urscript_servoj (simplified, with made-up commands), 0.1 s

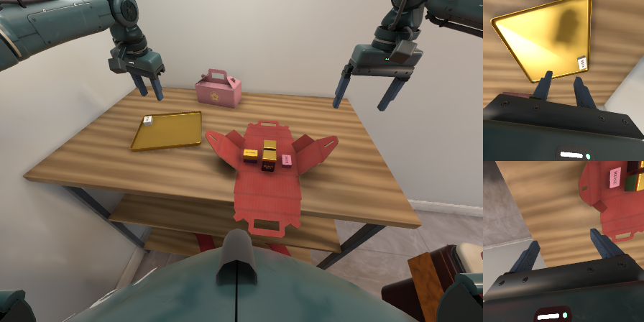R joints 117 48 -103 82 -74 99 -138, 509 -303 962, 0 -1 -100, 15 99 -1, 98. L joints 109 30 -104 60 96 -86 11, 631 261 936, 21 9 -97, 28 95 15, 43. Torso joints 248. Base. Head -1 46. Camera 110 -2 1177, 69 -1 -72, -2 -100 0
right: servoj([2.0335, 0.8408, -1.8046, 1.4328, -1.2927, 1.7277, -2.4103])
right: rq_move(27)
left: servoj([1.9004, 0.5230, -1.8138, 1.0394, 1.6720, -1.5060, 0.1867])
left: rq_move(156)
set_torso([0.248])
set_base([0.000, 0.000, 0.0000])
set_head([-0.0193, 0.8046])

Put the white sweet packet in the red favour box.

left: servoj([1.8918, 0.5450, -1.8350, 0.9627, 1.6777, -1.4483, 0.2436])
